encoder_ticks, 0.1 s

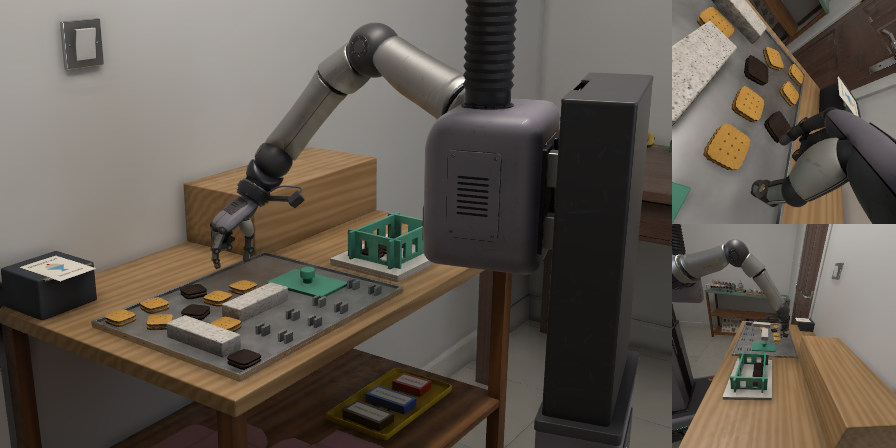R joints 120 22 2 81 44 -33 -116, 567 -206 858, 6 -4 -100, 53 85 0, 31, tips 12 9 104, 13 69 105, 5 37 62, -8 34 55. Torso joints 765. Base. Camera -227 1186 1421, 37 -88 -30, -92 -38 -1
3418,2304,2069,2969,2545,1672,733,31,12,9,104,13,69,105,5,37,62,-8,34,55,765,0,0,2048

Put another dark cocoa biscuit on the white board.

3318,2191,2079,2817,2586,1630,867,31,12,9,104,13,69,105,5,37,62,-8,34,54,766,0,0,2048
